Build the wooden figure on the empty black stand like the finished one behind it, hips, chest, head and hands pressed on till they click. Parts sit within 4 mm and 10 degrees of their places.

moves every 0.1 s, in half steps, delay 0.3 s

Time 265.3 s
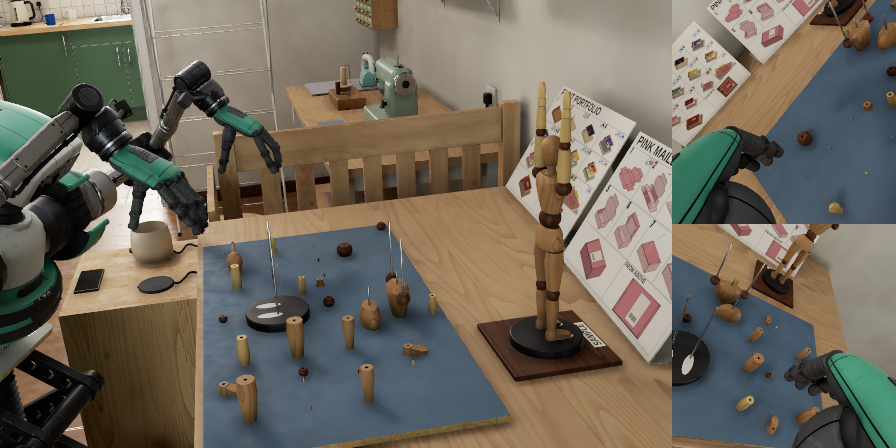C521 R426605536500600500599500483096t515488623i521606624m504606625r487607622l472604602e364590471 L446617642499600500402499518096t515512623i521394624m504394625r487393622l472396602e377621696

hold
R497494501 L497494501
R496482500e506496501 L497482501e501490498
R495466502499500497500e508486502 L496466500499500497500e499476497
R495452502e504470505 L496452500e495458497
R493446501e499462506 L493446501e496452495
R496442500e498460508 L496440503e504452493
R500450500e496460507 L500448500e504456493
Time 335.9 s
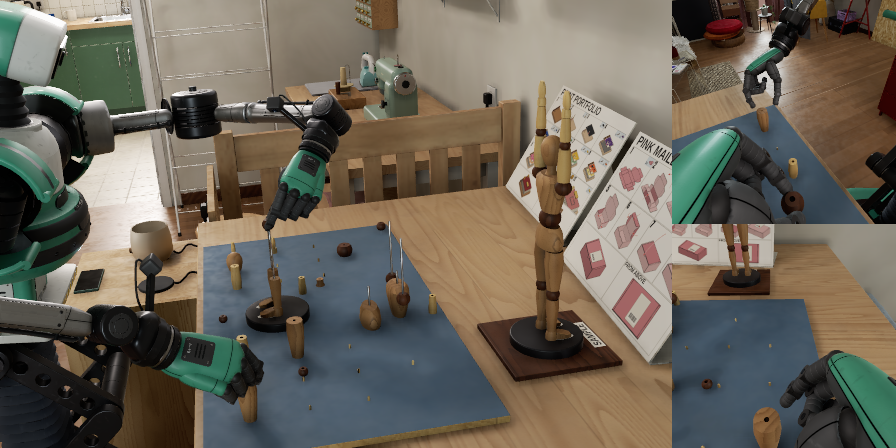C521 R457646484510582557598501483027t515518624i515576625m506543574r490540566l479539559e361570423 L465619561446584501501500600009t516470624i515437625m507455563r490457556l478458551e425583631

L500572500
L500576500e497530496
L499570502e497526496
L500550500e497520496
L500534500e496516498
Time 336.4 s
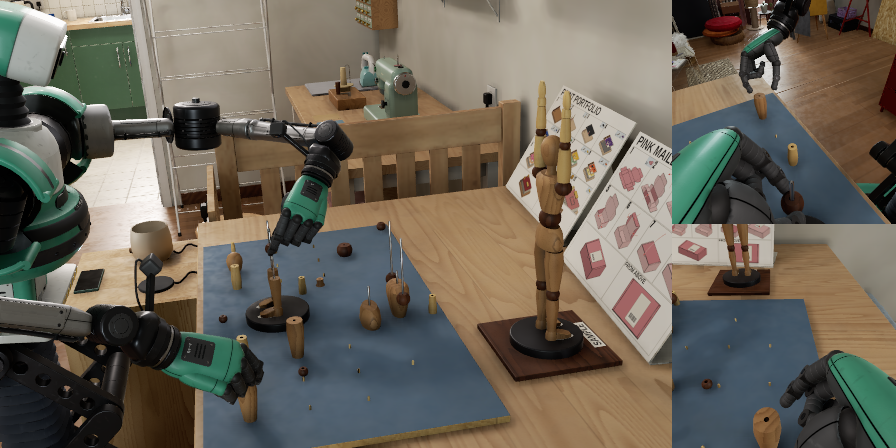C521 R457646484510582557598501483027t515518624i515576625m506543574r490540566l479539559e361570423 L465633561446584501501500600008t516469624i515437625m506456565r490457558l479459553e424590630

L500518500t500498500i501503500e498508499
Lt500499500i500501500e499502502
Lt500501500i500499500
Lt500502500i499498500
Lt500503500i500497500
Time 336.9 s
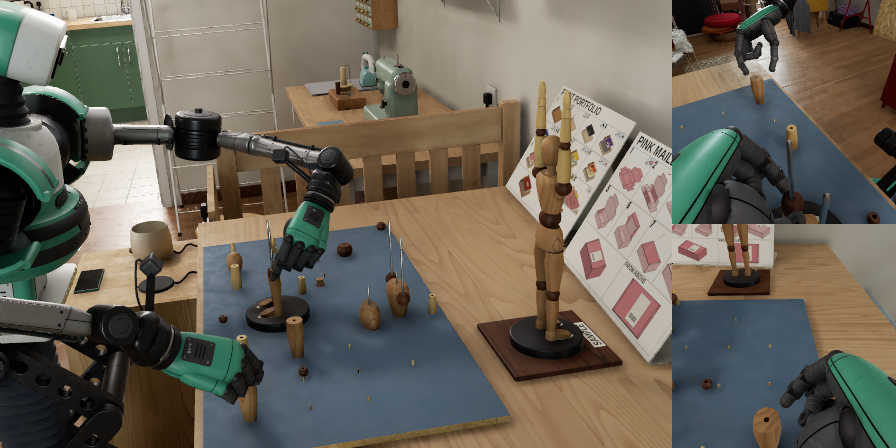C521 R457646484510582557598501483027t515518624i515576625m506543574r490540566l479539559e361570423 L465642561446584501501500600009t516470624i516436626m506456565r490457558l479459553e424593629

Lt500503500i500497500
Lt500504500i500497500m500500502r500501502l500500502
Li500497500m500499504r500501504l500500503
L500500500t499502500m500500504r500500504l500501503
Lm500499504r500499504l500500503
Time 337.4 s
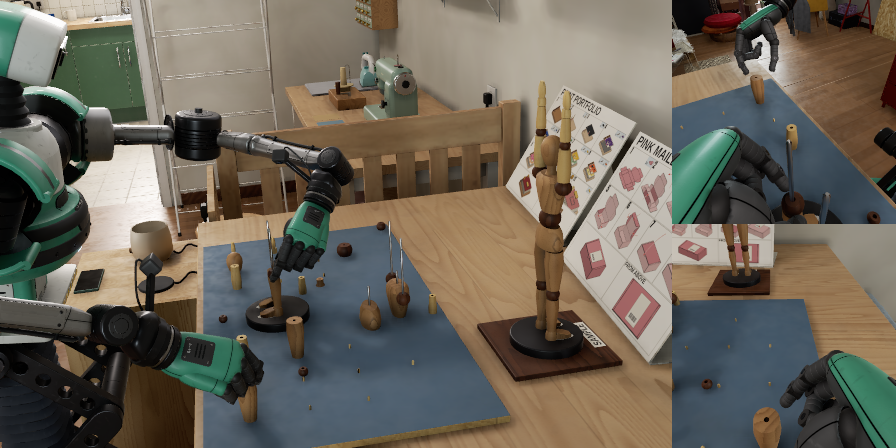C521 R457646484510582557598501483027t515518624i515576625m506543574r490540566l479539559e361570423 L465641561446584501501500600014t516474624i515432625m506456566r490458558l479459553e424593630

Lm500500502r500500502l500500502
Lm500500502r500500502l500500502
Lm500500502
Lm500500502r500501501
Lm500500502r500501501l501500501
L500498500m500500502
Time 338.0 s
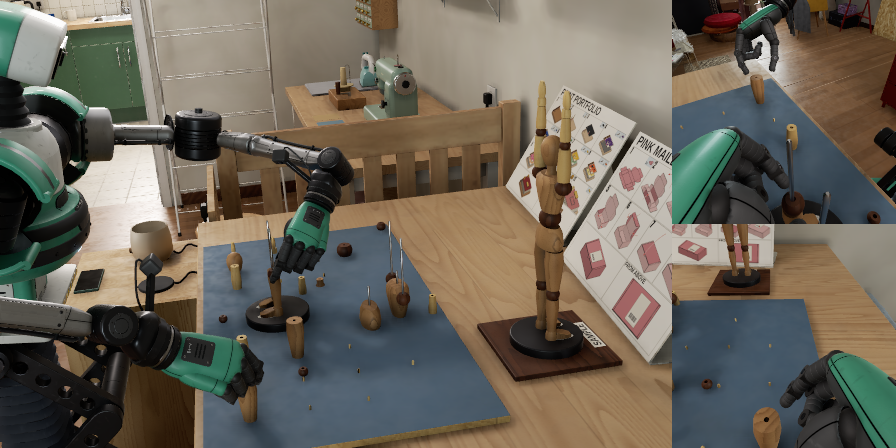C521 R457646484510582557598501483027t515518624i515576625m506543574r490540566l479539559e361570423 L465642561446584501501500600018t515476624i515430626m506456572r490459564l478460558e424593629

L506490501r500501501l501501501
L513482500
L521474500m500500501r500501501
L523472499500498500500
L517478502500490500500
L509490505500484500500
L505498512500474500500
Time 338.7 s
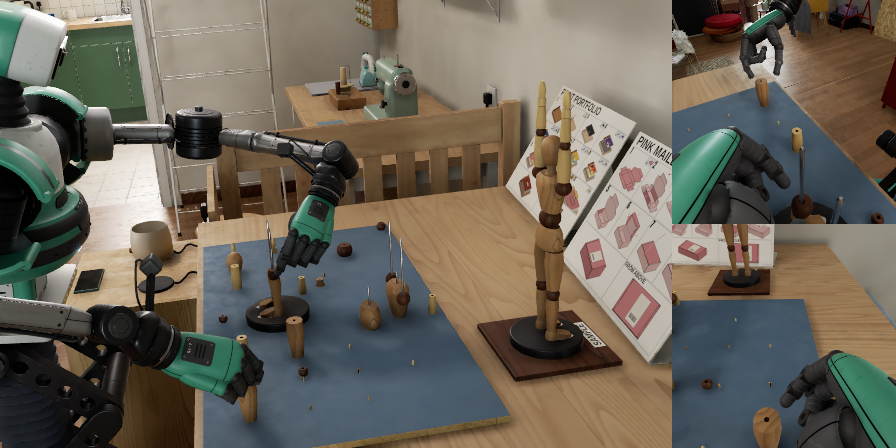C521 R457646484510582557598501483027t515518624i515576625m506543574r490540566l479539559e361570423 L469637561446584500500500600017t515476624i515430626m506456574r490460566l479461559e426591626

L508500520498466499500t500503500i500498500
L511502531498462499500t500504500i500497500e469496563
L513504541500460500500
L515506549500460500500
L518510557500460500500
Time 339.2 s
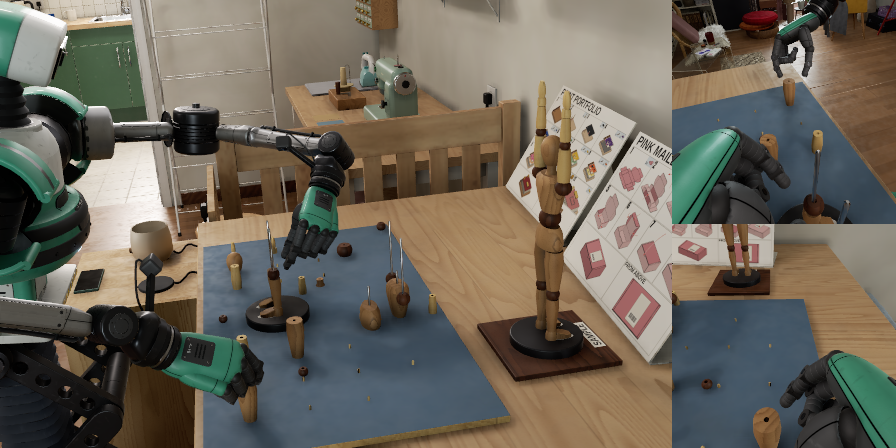C521 R457646484510582557598501483027t515518624i515576625m506543574r490540566l479539559e361570423 L471636564448584488477500597020t515478624i516429626m506456574r490460566l479461559e422591636

L521510563500460500500
L523512571500460500500
L523514576500462500500e460496547
L524514578500462500500
L526514579500462500500
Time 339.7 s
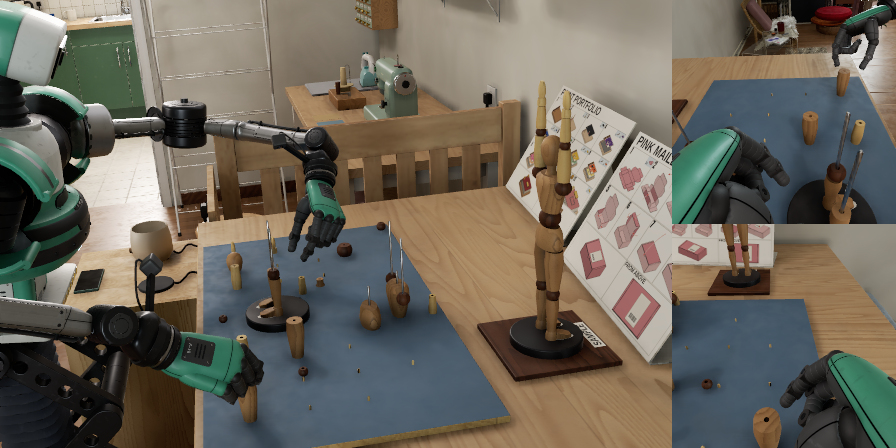C521 R457646484510582557598501483027t515518624i515576625m506543574r490540566l479539559e361570423 L476638578455584470445500584023t515479624i516427626m506456574r490460566l479461559e412591651

L528516580500460500500
L527516582500460500500
L527516582500462500500
L527516582500462500500e470496523
L528516580500462500500e474494520
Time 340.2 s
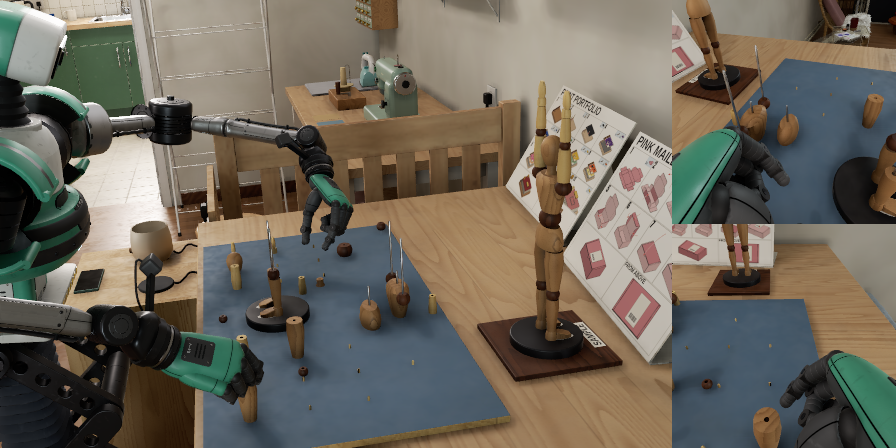C521 R457646484510582557598501483027t515518624i515576625m506543574r490540566l479539559e361570423 L484642598467584457420500560023t515479624i516427626m506456574r490460566l479461559e402592660

L528514580500462500500
L527516578500462500500
L527514578501460498500
L525514577503460499500
L524514574502460501500
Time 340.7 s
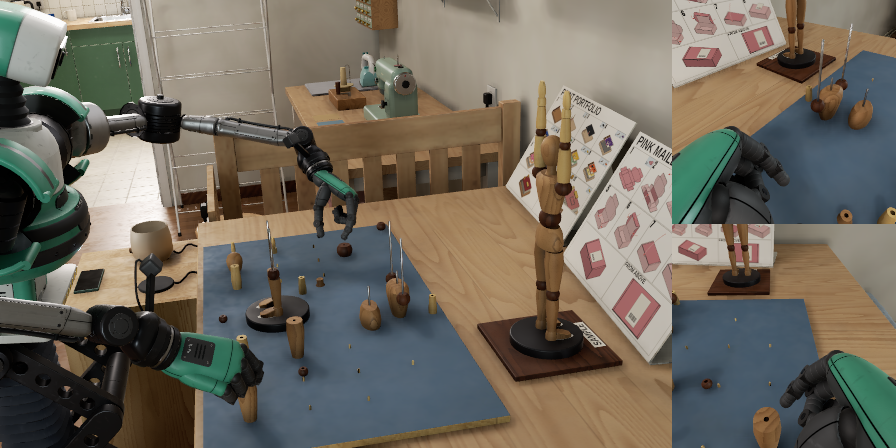C521 R457646484510582557598501483027t515518624i515576625m506543574r490540566l479539559e361570423 L492646617483584448405500531023t515479624i516427626m506456574r490460566l479461559e396592665

L525514572500460500500
L526514570500460500500e493492505
L524514569500460500500e495488504
L525510568500462500500
L523512568501462498500
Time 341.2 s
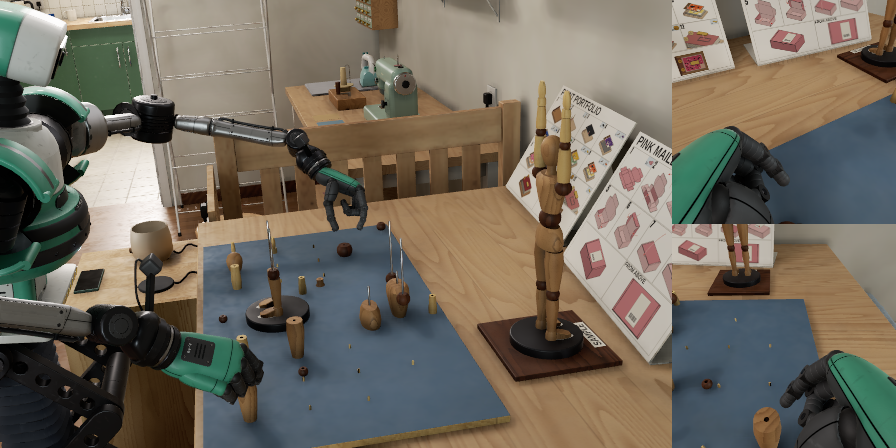C521 R457646484510582557598501483027t515518624i515576625m506543574r490540566l479539559e361570423 L499650636502584446400500496023t515479624i516427626m506456574r490460566l479461559e392591667

L525510568501460498500
L524512567502460501500
L524512567502460501500
L524512567500460500500
L524512562500464500500e521486486
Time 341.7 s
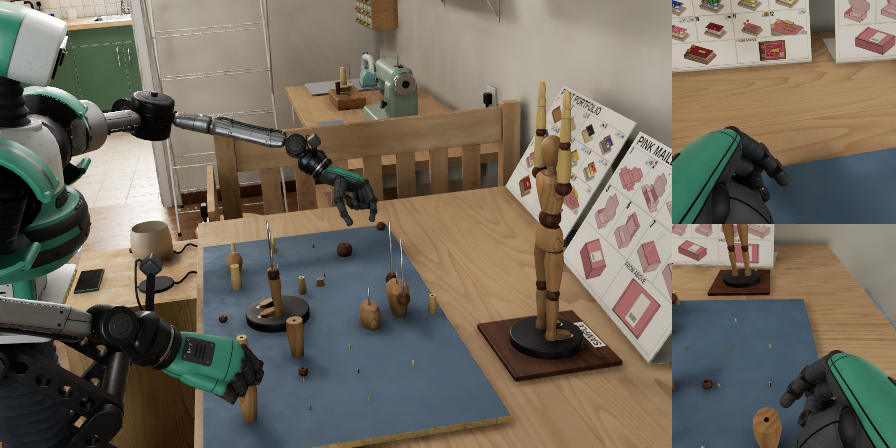C521 R457646484510582557598501483027t515518624i515576625m506543574r490540566l479539559e361570423 L506653653520584450407500463023t515479624i516427626m506456574r490460566l479461559e392589667

L520510556500470500500
L515506540503478499500
L508504527502486501500
L505500512
L502500505500498500500
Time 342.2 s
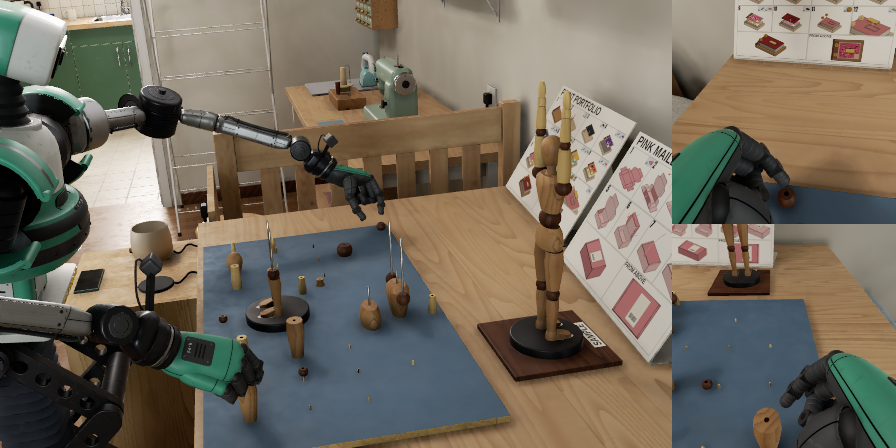C521 R457646484510582557598501483027t515518624i515576625m506543574r490540566l479539559e361570423 L512656668533584457421500439023t515480624i516427626m506456574r490460566l479461559e397587664

hold
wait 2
L507506499
L514514499
L518528496498500499500
L517536498t500496500i499503500
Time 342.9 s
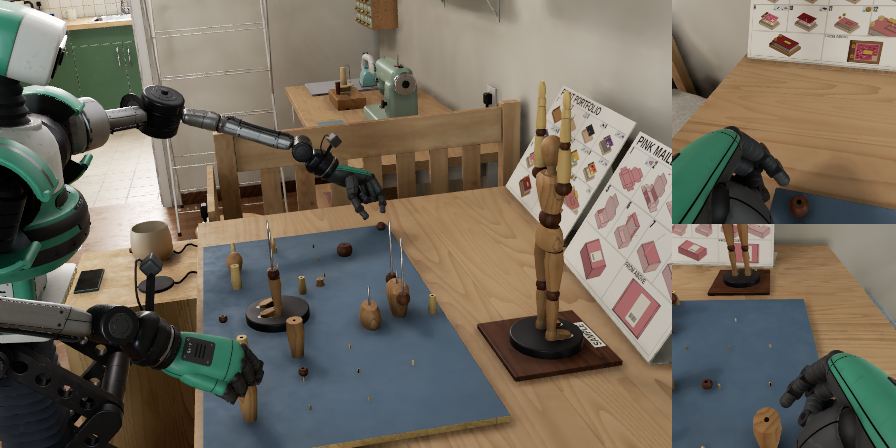C521 R457646484510582557598501483027t515518624i515576625m506543574r490540566l479539559e361570423 L513656670534584459423500436023t515480624i516427626m506456574r490460566l479461559e398587663

L510534498i500503500
L503524499t501492499i501508499m500500498r500499498l500500499
L500510500t500499500i500502500m500501500r500499500l500500501
Lt500496499i500506499m500500499l500500499
L500500500t500492498i500508498m500500497r500500498l500500498
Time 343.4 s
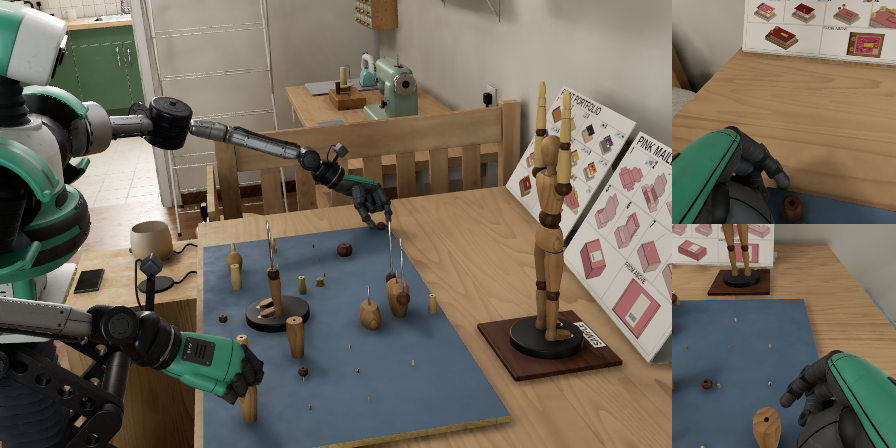C521 R457647484510582557598501483027t515518624i515576625m506543574r490540566l479539559e361570423 L516663669534584458423500437019t515476624i515429626m506456574r490460566l479461559e402594659

Lt499500500i499502500m500500501r500501501l500500501
Lt500499501i500502501l500500501
Lt500501500i500500501m500500502r500500501
Lt500494499i501507498m500500498r500499498l500500498
Lt500493499i501507498m500500497r500500497l501500497
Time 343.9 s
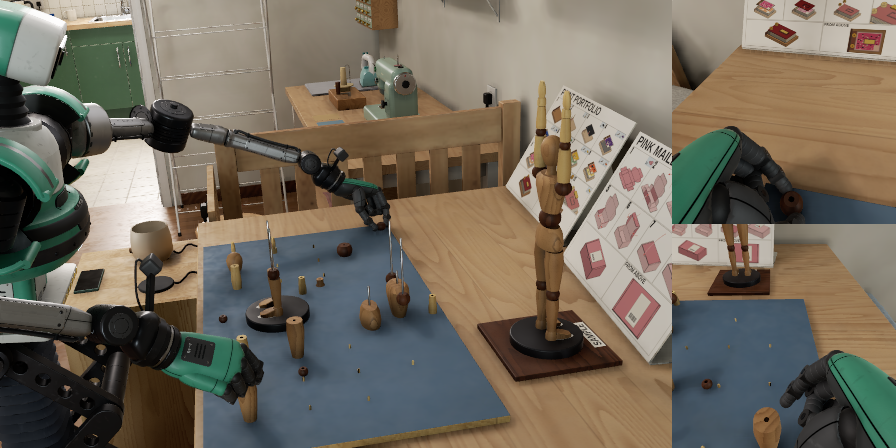C521 R457646484510582557598501483027t515518624i515576625m506543574r490540566l479539559e361570423 L516664669535584458423500436010t515471623i515436625m506457572r490460565l479461559e402594659

Lt500495500i500505499m500500497r500500497
Lt500494499m500500497r500500497l501499497
Li500505499m500500497r500500497
Lt500493498i501507498m500500497r500500497l500500498
Lm500500497r500500497l500500498
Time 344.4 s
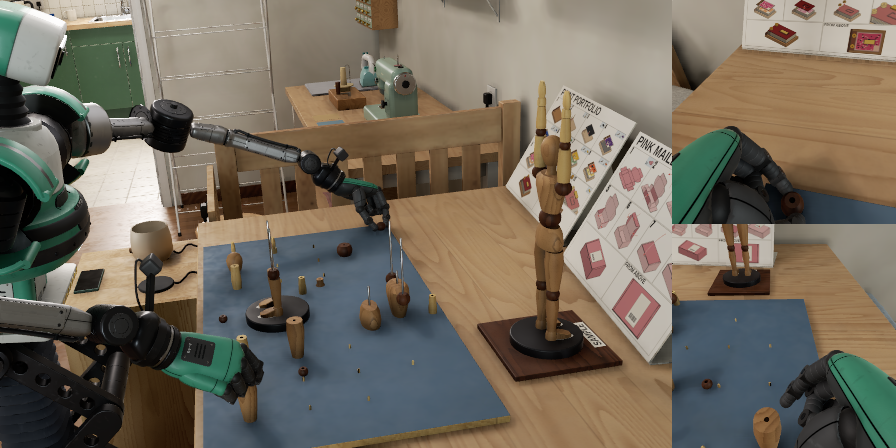C521 R456646484510582557598501483027t515518624i515576625m506543574r490540566l479539559e361570423 L516664669535584458423500436008t515470624i515437625m506457571r490460563l479461557e402594659

L500494500m500500497
L500484500t500493498i501507498m500500497r500499498l500499498
L500464500m500499498
L499446502
L499434497m500499499r499499499l500499499e488456514
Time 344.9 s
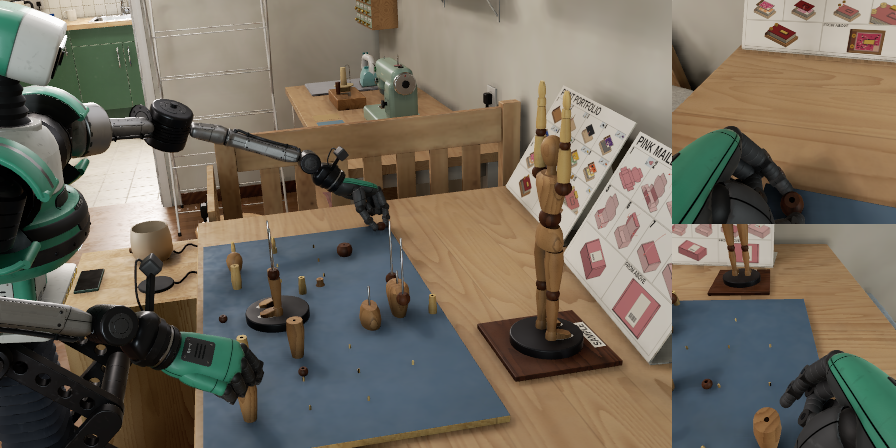C521 R457646484510582557598501483027t515518624i515576625m506543574r490540566l479539559e361570423 L516663669535584458423500436008t515470624i515438625m507456566r490460559l479460553e402593660

L495438493
L486442475499502502500
L474448450499504502500
L461450428500506500500
L451454413500510500500t501491498i501508498m500500499r500499499
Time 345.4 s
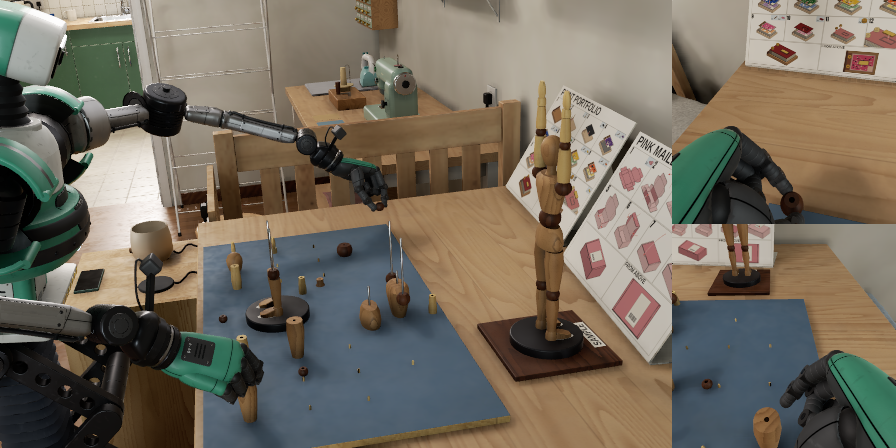C521 R457646484510582557598501483027t515518624i515576625m506543574r490540566l479539559e361570423 L515649667534584458423500436008t515470624i515438625m507455564r490458557l478459552e398584663

L447458404500512500500t501490498i501510498
L448460402499512502500t502489497i502511497l500500499
L449462400499512502500t501488497i502513496r500499499
L449462400500512500500
L447462400500514500500i502512496
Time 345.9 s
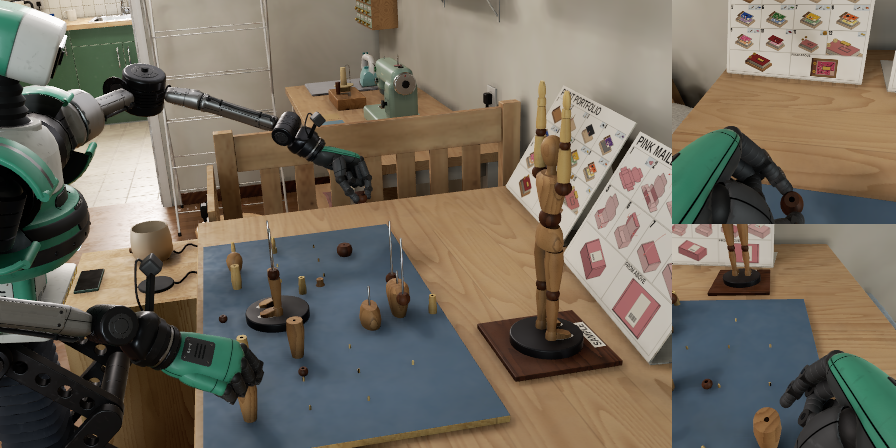C521 R456646484510582557598501483027t515518624i515576625m506543574r490540566l479539559e361570423 L503638647531584456418500442008t515469624i515438626m507455563r490458557l478459551e387574669

L446464401499514502500m500500499
L448462402499516502500
L448464402499516502500
L449462403500518500500
L449462403500518500500e499484497
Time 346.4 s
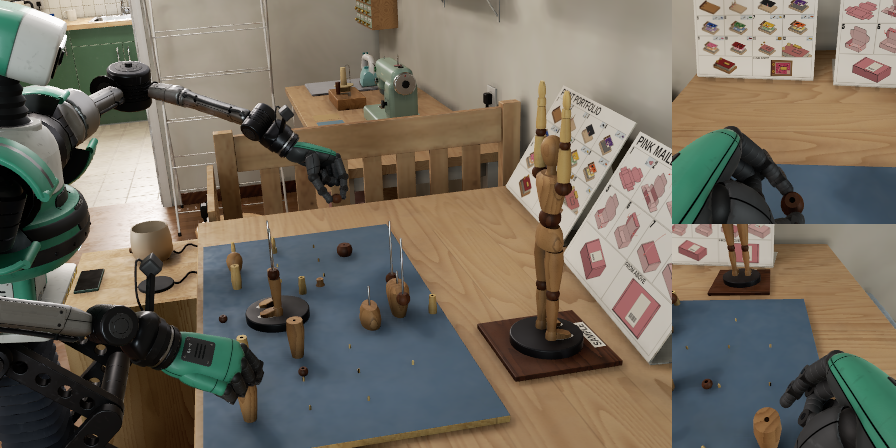C521 R457646484510582557598501483027t515518624i515576625m506543574r490540566l479539559e361570423 L489628622526584453413500451008t515470624i516438625m507455563r490457556l478459551e380573672

L448462402499518502500e505478496
L448462402499520502500e511476492
L448464402499522502500
L448470402500522500500
L450478406500520500500
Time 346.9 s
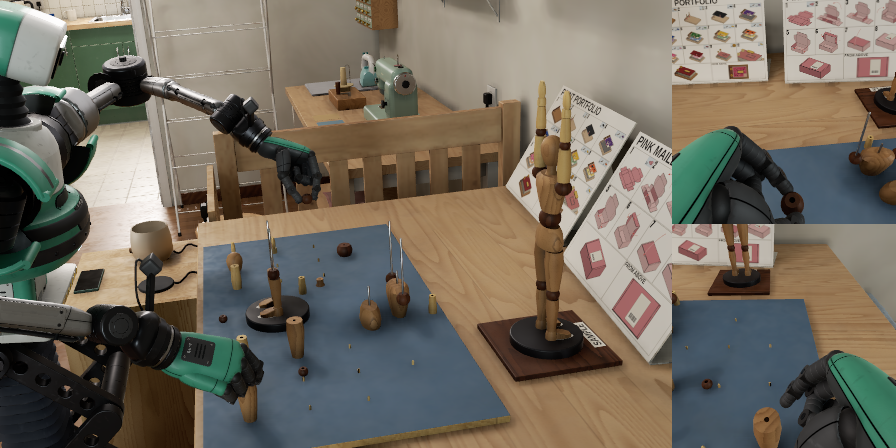C521 R457646484510582557598501483027t515518624i515576625m506543574r490540566l479539559e361570423 L476619597518584449406499465008t515470624i516438625m507455562r490457556l478459551e381569671

L454490415500518500500
L466498432499514502500e525482486
L477504454499510502500
L488504476
L494504490498502499500
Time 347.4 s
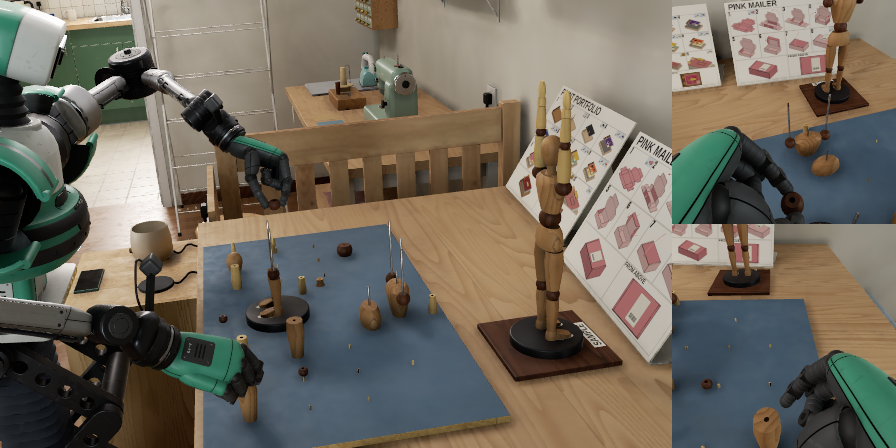C521 R457646484510582557598501483027t515518624i515576625m506543574r490540566l479539559e361570423 L463615575510585447402499481008t515470624i516438625m507455562r490457556l478459551e387565668

Lt502487496
hold
hold
R506508506 L501504503
R511520513 L501508503
